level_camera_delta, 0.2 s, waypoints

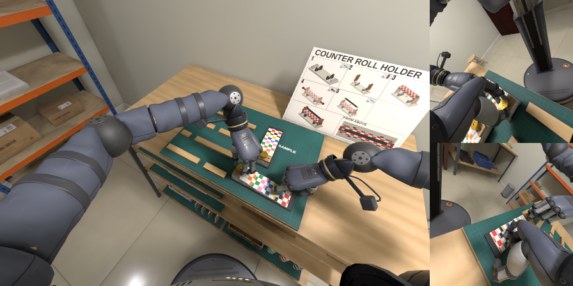R 238 534 221, -1 100 0, -100 -2 2, 33, tips 15 13 110, 15 80 111, 7 43 74, -10 40 66, -21 39 60. L 82 492 300, 0 100 0, -51 0 86, 17, tips 19 -31 124, 23 -63 126, 5 -63 125, -10 -42 56, -22 -41 51. Base. Head -3 51. Camera 559, 0 78 63, 100 0 0

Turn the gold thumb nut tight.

R502507500500500498502t500500500i499504503m500500500r500500499l500500500 L499500501500509500485t498472488i498518493m500513494r500499500l501500500 B500500500
